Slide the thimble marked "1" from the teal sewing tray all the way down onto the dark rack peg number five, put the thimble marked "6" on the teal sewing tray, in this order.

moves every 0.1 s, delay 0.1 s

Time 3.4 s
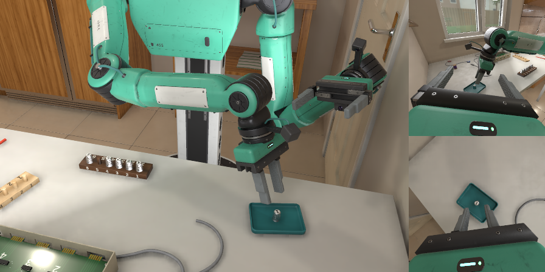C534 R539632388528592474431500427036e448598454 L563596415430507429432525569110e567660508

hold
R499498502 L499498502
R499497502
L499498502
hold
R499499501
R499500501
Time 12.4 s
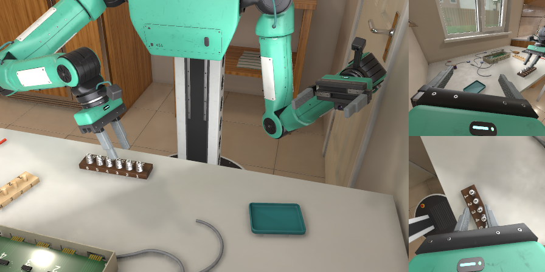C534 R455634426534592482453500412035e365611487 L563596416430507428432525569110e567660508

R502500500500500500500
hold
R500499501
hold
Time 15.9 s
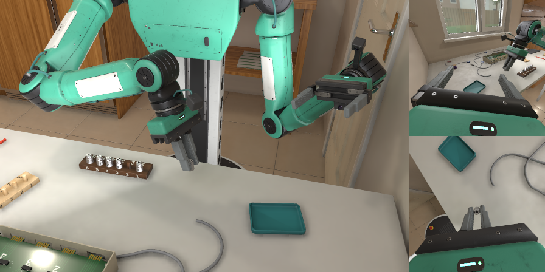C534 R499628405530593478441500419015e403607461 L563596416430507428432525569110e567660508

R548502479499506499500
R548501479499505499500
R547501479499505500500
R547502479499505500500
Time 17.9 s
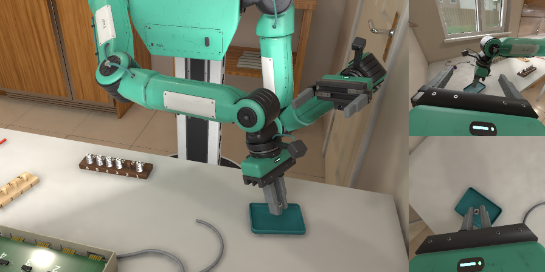C534 R542639385526592473428500430015e453597455 L563596416430507429432525569110e567660508

hold
R499503501
R499508501e503507504
R499510501500500499500
R500509502
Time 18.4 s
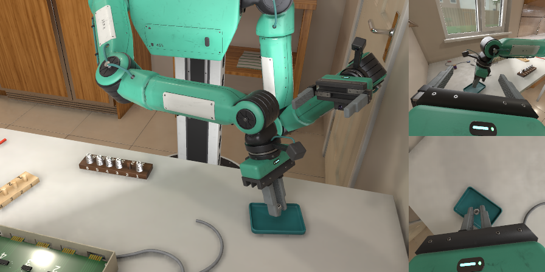C534 R542641385526592473428500430015e453598455 L563596416430507429432525569110e567660508

R499507502
R499505501
hold
hold
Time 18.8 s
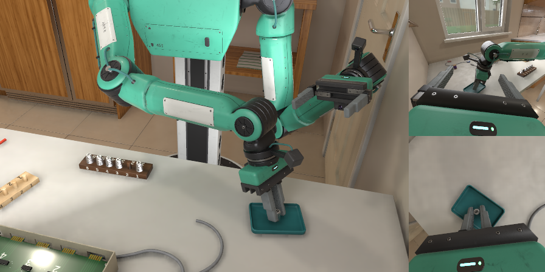C534 R542644385527592473428501430015e453600456 L563596416430507429432525569110e567660508

hold
R499500501500500500516
hold
hold
hold
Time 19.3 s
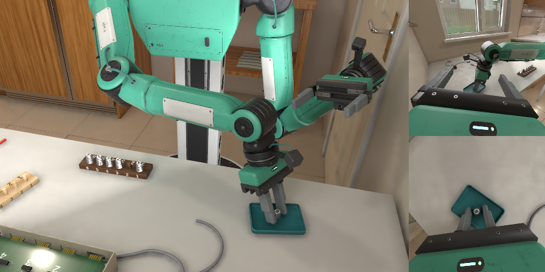C534 R542645385527592473428501430032e453601456 L563596416430507429432525569110e567660508

R499495502
R496488504
R493477507499500500504
R489466511
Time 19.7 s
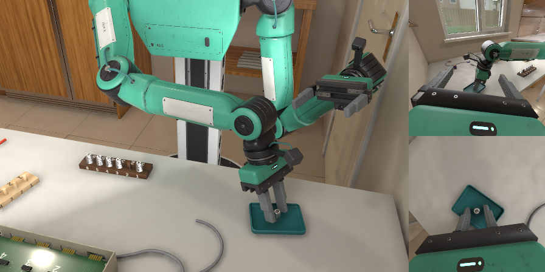C534 R541642386527592473428501430031e450600455 L563596416430507429432525569110e567660508

R488459514500500500519
R487458514
R490464512501500500517
R492474508
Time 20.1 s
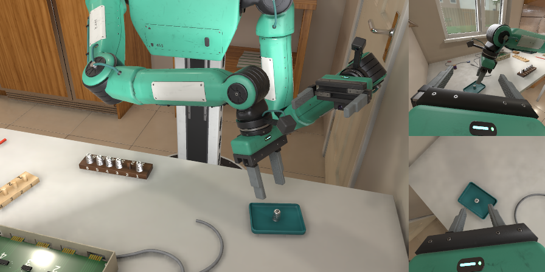C534 R537627390527592472428500430053e445597453 L563596416430507429432525569110e567660508

R496484506
hold
hold
hold
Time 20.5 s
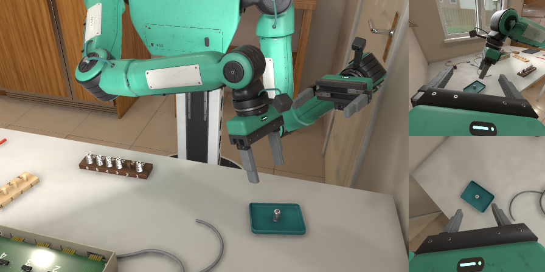C534 R535620393527592473428501430070e442594452 L563596416430507429432525569110e567660508

R499499501
hold
hold
hold
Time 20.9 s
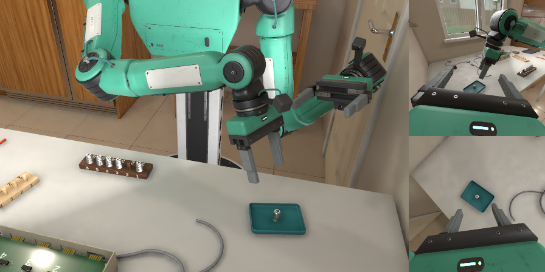C534 R535620393527592473428501430070e442594452 L563596416430507429432525569110e567660508

hold
hold
hold
hold
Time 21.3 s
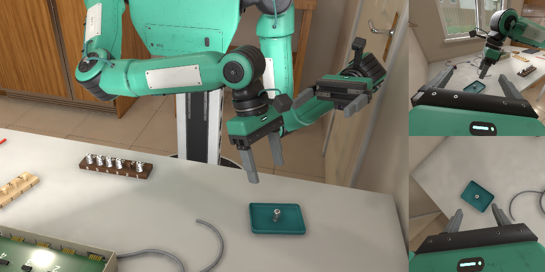C534 R535620392527592473428501430070e442594452 L563596416430507429432525569110e567660508

done
